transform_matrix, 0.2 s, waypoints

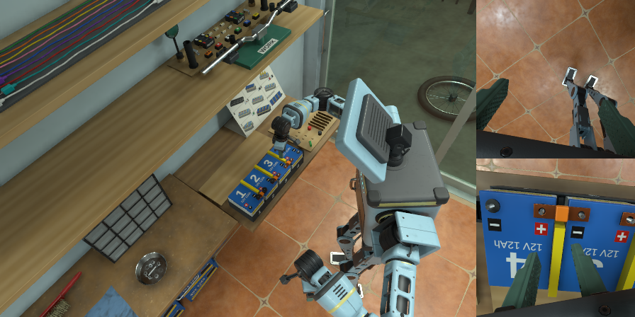R 416 -283 158, 0 1 -100, 26 96 1, 36. L 312 381 229, 0 0 -100, 15 -99 0, 104. Base. Camera 357 728 1474, 17 -59 -79, -98 -10 -14
right matrix: -0.964 0.265 0.002 0.416 0.265 0.964 0.006 -0.283 0.000 0.006 -1.000 0.158; gripper: 0.036
left matrix: 0.988 0.154 0.001 0.312 0.154 -0.988 -0.001 0.381 0.001 0.001 -1.000 0.229; gripper: 0.104
base: 0.000 0.000 0.000

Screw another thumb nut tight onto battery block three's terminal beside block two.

right matrix: -0.999 -0.048 0.000 0.399 -0.048 0.999 0.007 -0.334 -0.001 0.007 -1.000 0.158
left matrix: 0.988 0.154 0.001 0.312 0.154 -0.988 0.000 0.381 0.001 0.000 -1.000 0.229
